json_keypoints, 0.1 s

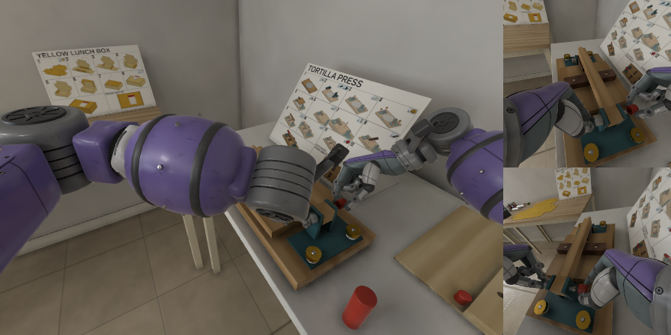R 570 -79 95, -60 35 -72, 69 67 -26, 7, tips 15 31 124, 15 61 126, 6 45 64, -10 43 57. L 493 1 96, 18 -51 -84, -70 -67 26, 0, tips 14 -39 123, 18 -50 125, 7 -44 68, -10 -41 61. Base. Camera 179 22 443, 78 20 -59, 25 -97 0
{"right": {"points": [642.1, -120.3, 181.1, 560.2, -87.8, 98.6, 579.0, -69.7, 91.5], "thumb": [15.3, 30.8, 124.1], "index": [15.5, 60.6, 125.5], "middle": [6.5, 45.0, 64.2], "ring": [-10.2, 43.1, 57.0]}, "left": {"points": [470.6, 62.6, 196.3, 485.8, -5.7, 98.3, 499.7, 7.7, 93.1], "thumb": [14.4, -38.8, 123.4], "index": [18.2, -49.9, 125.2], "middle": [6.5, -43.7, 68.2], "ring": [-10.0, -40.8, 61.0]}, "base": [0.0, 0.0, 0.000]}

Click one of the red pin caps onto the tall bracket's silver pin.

{"right": {"points": [641.1, -119.8, 180.6, 561.5, -85.3, 97.2, 575.4, -71.8, 91.9], "thumb": [16.1, 38.4, 122.0], "index": [16.5, 53.1, 123.3], "middle": [6.4, 45.1, 64.5], "ring": [-10.2, 43.1, 57.1]}, "left": {"points": [471.1, 61.6, 196.5, 486.2, -6.9, 98.6, 500.3, 6.6, 93.4], "thumb": [14.9, -43.0, 122.0], "index": [18.4, -49.9, 124.1], "middle": [6.5, -43.7, 68.7], "ring": [-10.0, -40.7, 61.4]}, "base": [0.2, 0.1, 0.000]}
